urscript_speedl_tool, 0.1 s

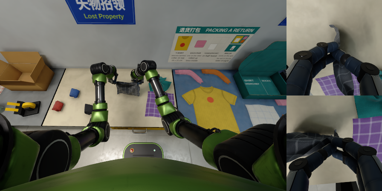R -39 730 502, 1 98 18, 100 0 -4, 0, tips 0 -6 145, 12 4 147, -12 2 145. L -222 731 511, -1 100 5, 47 -4 88, 0, tips 0 5 144, 12 -2 146, -12 -3 147. Base. Head 0 62. Camera 1754, 0 89 47, 100 0 0

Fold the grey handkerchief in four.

speedl(in_tool([-0.019, -0.008, -0.066, 0.05, 0.29, 0.02]), a=5) # right
rq_move(255) # right
set_thumb([0.000, 0.000, 0.000]) # right
set_index([0.000, 0.000, 0.000]) # right
set_middle([0.000, 0.000, 0.000]) # right
speedl(in_tool([-0.004, -0.028, -0.060, -0.19, -0.03, 0.00]), a=5) # left
rq_move(255) # left
set_thumb([0.000, 0.000, 0.000]) # left
set_index([0.000, 0.000, 0.000]) # left
set_middle([0.000, 0.000, 0.000]) # left
set_base([0.000, 0.000, 0.00])
set_head([0.00, 0.00])
